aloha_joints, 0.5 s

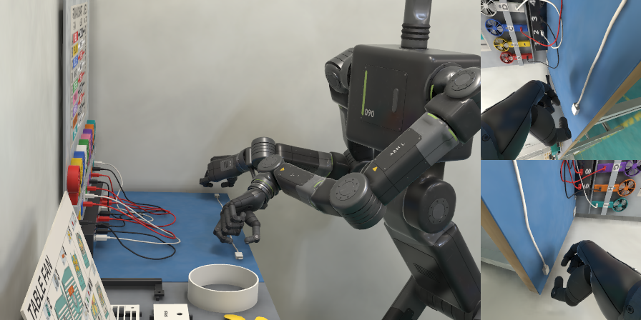R joints -28 13 23 125 -27 -65 -5, 231 -530 34, -22 -73 -64, 96 -29 0, 12, tips 17 28 107, 17 66 108, 7 43 74, -9 40 66, -22 39 60. L joints 43 -10 -88 78 -15 -111 39, 399 -60 34, 24 73 -64, -95 32 0, 14, tips 17 -27 107, 17 -68 108, 7 -44 75, -10 -41 66, -21 -39 60. Torso joints 338. Base. Camera 1144 1288 601, -46 -85 -23, -88 46 6
[0.752, -0.182, -1.529, 1.362, -0.260, -1.935, 0.688, 0.15, 0.017, -0.027, 0.107, 0.017, -0.068, 0.108, 0.007, -0.044, 0.075, -0.010, -0.041, 0.066, -0.021, -0.039, 0.060, -0.483, 0.220, 0.393, 2.187, -0.464, -1.139, -0.089, 0.12, 0.017, 0.028, 0.107, 0.017, 0.066, 0.108, 0.007, 0.043, 0.074, -0.009, 0.040, 0.066, -0.022, 0.039, 0.060, 0.338, 0.000, 0.000, 0.000]

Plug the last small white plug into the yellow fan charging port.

[0.718, -0.170, -1.564, 1.311, -0.276, -1.850, 0.722, 0.15, 0.017, -0.026, 0.107, 0.017, -0.068, 0.108, 0.007, -0.044, 0.075, -0.010, -0.041, 0.065, -0.021, -0.039, 0.059, -0.459, 0.225, 0.335, 2.085, -0.562, -1.153, 0.049, 0.12, 0.017, 0.028, 0.107, 0.017, 0.066, 0.108, 0.006, 0.044, 0.074, -0.009, 0.040, 0.066, -0.022, 0.039, 0.060, 0.339, 0.000, 0.000, 0.000]
